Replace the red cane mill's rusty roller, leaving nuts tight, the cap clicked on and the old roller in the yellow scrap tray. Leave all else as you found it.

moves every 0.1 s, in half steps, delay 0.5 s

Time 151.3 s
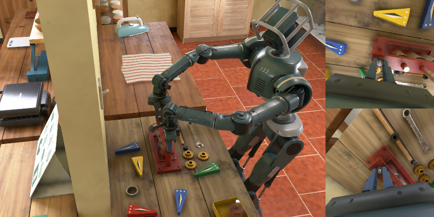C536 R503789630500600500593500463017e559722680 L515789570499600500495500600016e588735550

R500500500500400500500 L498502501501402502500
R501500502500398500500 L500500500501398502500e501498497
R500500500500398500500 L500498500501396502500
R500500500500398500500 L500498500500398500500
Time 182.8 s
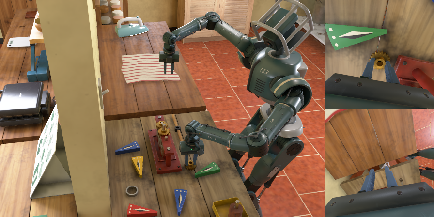C536 R516769709500600500600500506029e576705752 L542816574500600500402500480029e605750534

L470402513e469456520
L458416519500498500500e464460530
L445432524
L430448531
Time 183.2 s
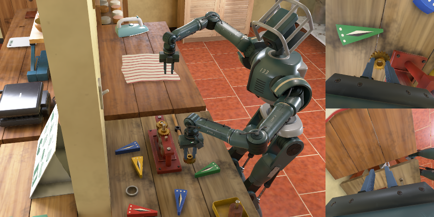C536 R516769709500600500600500506029e576705752 L540804574500600500402500480029e604747534

L423462534
L427480532
L437494526
L457502517
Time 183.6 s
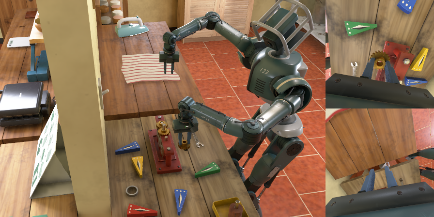C536 R516769709500600500600500506029e576705752 L532785578500600500402500480029e598737538

L476506511
L491504503
hold
hold
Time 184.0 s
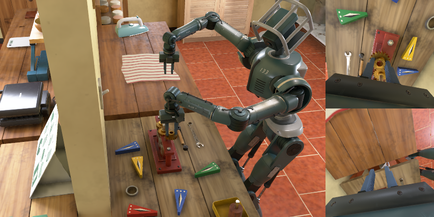C536 R516769709500600500600500506029e576705752 L517778585501600500402501480029e586733553

hold
hold
L500500500
L500502500
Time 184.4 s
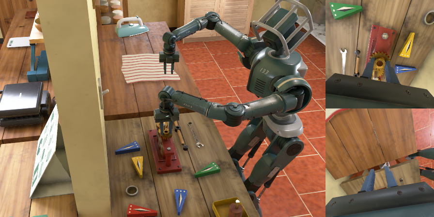C536 R516769709500600500600500506029e576705752 L512779587500600500402500480029e582732561

L501506502
L501512502
L500514500
L500514500
hold
L500502500
hold
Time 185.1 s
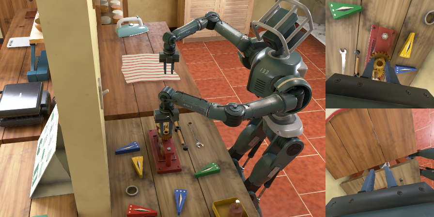C536 R516769709500600500600500506029e576705752 L512780587500600500402500480029e582733561

hold
L500506500
L500514500
L500516500
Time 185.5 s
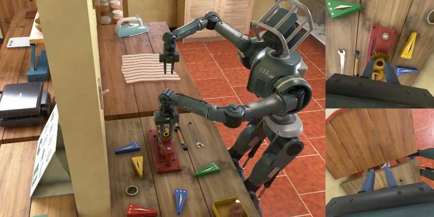C536 R516769709500600500600500506029e576705752 L512783587500600500402500480029e582734561

L500514500
hold
hold
hold
hold
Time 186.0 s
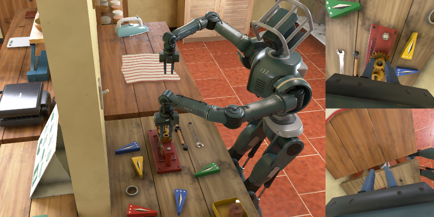C536 R516769709500600500600500506029e576705752 L512785587500600500402500480029e582735561

L500502500499500498515
hold
hold
hold
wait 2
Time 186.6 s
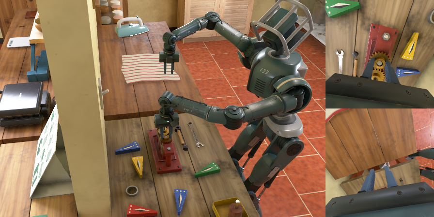C536 R516769709500600500600500506029e576705752 L512786587500600500402500480029e582736561

L501486504500500500506
L503462508
L505444521
L510440541
L518456564e494476513
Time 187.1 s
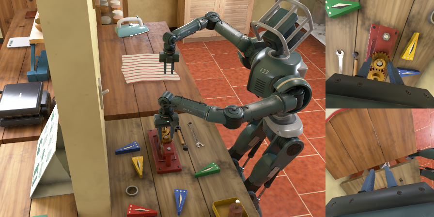C536 R516769709500600500600500506029e576705752 L512787587501600500402501480044e582736561

L523478583e492488520
L526500593e490500527
L526514593500500500500
L526528591
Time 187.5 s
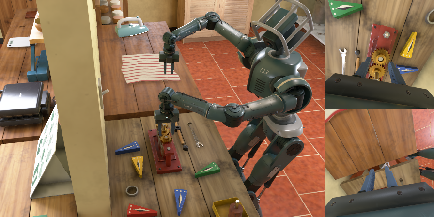C536 R516769709500600500600500506029e576705752 L512780589500600500402500480050e582733562

L526546586
L524560581
L522566575
L519572565
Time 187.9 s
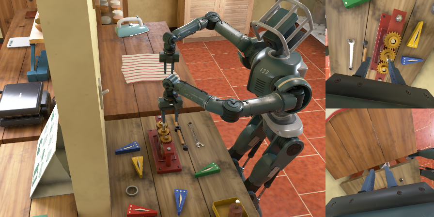C536 R516769709500600500600500506029e576705752 L517774605501600500402501480050e580730566

L519584559501502502500e499540534
L517586553e501538534
L515582548e503538537
L511570538
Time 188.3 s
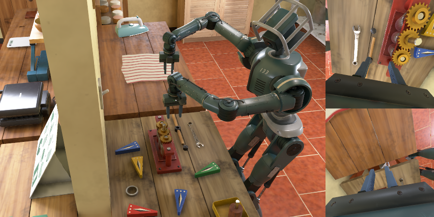C536 R516769709500600500600500506029e576705752 L523783624501600499402501480050e578736574

L505548521
L503528508
L501512502
hold
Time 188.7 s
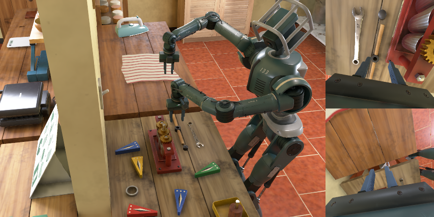C536 R516769709500600500600500506029e576705752 L527800637500600499402500480050e577744582

hold
hold
L500500500
hold
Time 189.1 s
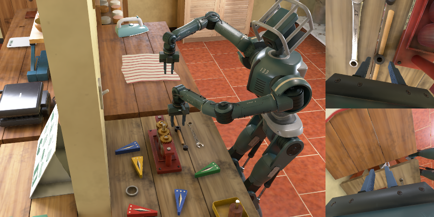C536 R516769709500600500600500506029e576705752 L528812643500600499402500480050e578750587

hold
L500516500
L498532501502498499500
L500534500
L500526500
L500514500
hold
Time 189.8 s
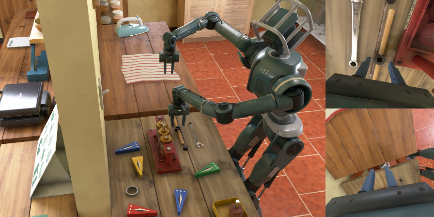C536 R516769709500600500600500506029e576705752 L528812643500600500402500480050e578750588

hold
L500500500500500500460
L500500500500500500460
L500500500500500500460
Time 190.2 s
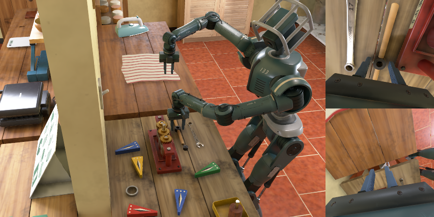C536 R516769709500600500600500506029e576705752 L528819643500600500402500479050e579753589

L500500500500500500465
hold
hold
L499476496
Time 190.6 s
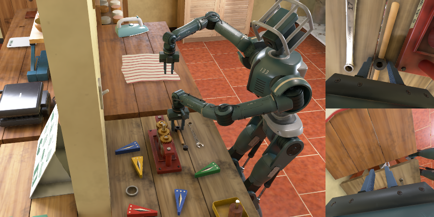C536 R516769709500600500600500506029e576705752 L528819643500600500402500479040e579753589

L495448493
L488424479
L483414464e491452467
L480410454
L480410454
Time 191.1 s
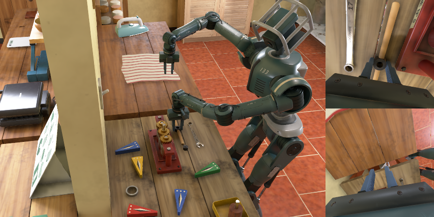C536 R516769709500600500600500506029e576705752 L528819643501600500402501479033e579753589

L478412450
L476418445
L472422440
L471426436
